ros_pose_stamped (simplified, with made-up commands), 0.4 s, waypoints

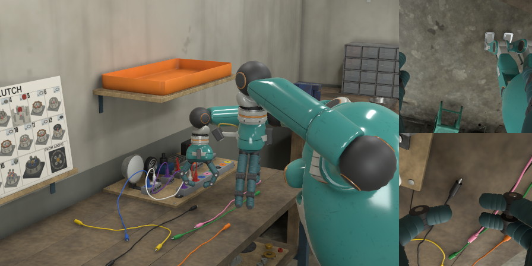R 504 -248 75, -3 17 -99, -98 -18 0, 27, tips 0 -23 129, 12 22 131, -12 21 131. L 232 371 325, 0 0 -100, 0 -100 0, 126, tips 0 75 145, 12 -74 147, -12 -74 147. Base. Camera 58 1482 752, 24 -93 -26, -97 -25 0
right_pose: {position: {x: 0.5043, y: -0.2484, z: 0.0755}, orientation: {x: -0.764, y: 0.639, z: 0.066, w: 0.055}}
right_gripper: {position: 0.0270}
right_thumb: {thumb_x: 0.0000, thumb_y: -0.0226, thumb_z: 0.1292}
right_index: {index_x: 0.0115, index_y: 0.0216, index_z: 0.1306}
right_middle: {middle_x: -0.0115, middle_y: 0.0215, middle_z: 0.1309}
left_pose: {position: {x: 0.2324, y: 0.3705, z: 0.3252}, orientation: {x: 1.000, y: 0.000, z: 0.001, w: 0.000}}
left_gripper: {position: 0.1261}
left_thumb: {thumb_x: 0.0000, thumb_y: 0.0751, thumb_z: 0.1454}
left_index: {index_x: 0.0115, index_y: -0.0740, index_z: 0.1466}
left_middle: {middle_x: -0.0115, middle_y: -0.0740, middle_z: 0.1466}
base: {forward: 0.0000, left: 0.0000, turn_left: 0.000}

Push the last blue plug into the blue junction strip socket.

right_pose: {position: {x: 0.5043, y: -0.2484, z: 0.0755}, orientation: {x: -0.764, y: 0.640, z: 0.066, w: 0.054}}
right_gripper: {position: 0.0274}
right_thumb: {thumb_x: 0.0000, thumb_y: -0.0225, thumb_z: 0.1292}
right_index: {index_x: 0.0115, index_y: 0.0218, index_z: 0.1307}
right_middle: {middle_x: -0.0115, middle_y: 0.0214, middle_z: 0.1310}
left_pose: {position: {x: 0.2326, y: 0.3703, z: 0.3252}, orientation: {x: 1.000, y: 0.000, z: 0.000, w: 0.000}}
base: {forward: 0.0014, left: 0.0045, turn_left: 0.008}
